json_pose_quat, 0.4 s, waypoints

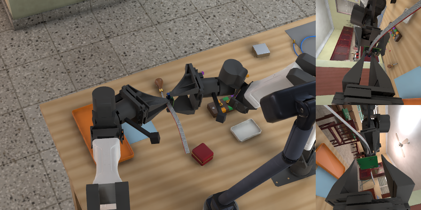R 265 50 231, 14 98 11, 2 -12 99, 62. L 259 77 243, 35 -93 -13, -4 12 -99, 16. Camera -565 448 1371, 57 -24 -78, -36 -93 3
{"right": {"position": [0.265, 0.050, 0.231], "rotation": [0.037, 0.058, 0.663, 0.745], "gripper": 0.062}, "left": {"position": [0.259, 0.077, 0.243], "rotation": [0.120, -0.131, 0.740, -0.648], "gripper": 0.016}}

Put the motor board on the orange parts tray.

{"right": {"position": [0.262, 0.034, 0.228], "rotation": [0.035, 0.059, 0.664, 0.745]}, "left": {"position": [0.260, 0.083, 0.240], "rotation": [0.119, -0.132, 0.743, -0.645], "gripper": 0.012}}
